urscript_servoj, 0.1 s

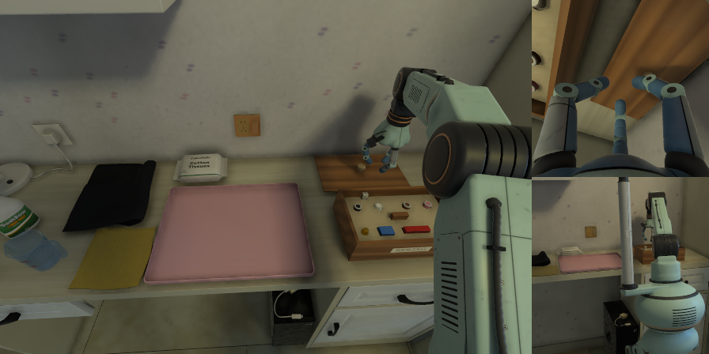R joints 16 44 51 3 76 -17, 603 -176 102, -1 0 -100, 100 0 -1, 38, tips 0 -27 146, 24 14 146, -23 14 146. Torso joints 208. Base. Head -3 46. Camera 57 206 617, 70 -3 -72, -5 -100 0
servoj([0.2820, 0.7598, 0.8945, 0.0472, 1.3294, -0.2917])
rq_move(186)
set_thumb([0.000, -0.027, 0.146])
set_index([0.024, 0.014, 0.146])
set_middle([-0.023, 0.014, 0.146])
set_torso([0.208])
set_base([0.000, 0.000, 0.0000])
set_head([-0.0494, 0.7977])

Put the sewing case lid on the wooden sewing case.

servoj([0.2560, 0.9112, 0.6334, 0.0446, 1.4296, -0.2611])
